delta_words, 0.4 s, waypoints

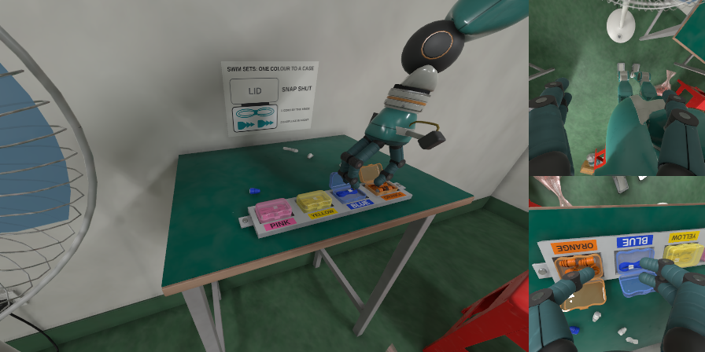R 208 214 331, -19 98 -6, -93 -20 -31, 60, tips 0 -39 138, 12 38 138, -12 38 139. L -227 -70 -103, 0 100 0, 70 0 71, 126, tips 0 75 145, 12 -74 147, -12 -74 147. Base. Head -45 31. Camera 247, 0 51 86, 100 0 0

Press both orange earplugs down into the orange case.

R down 1 near 3 open 1t500500500i500500500m500501500 B500500500
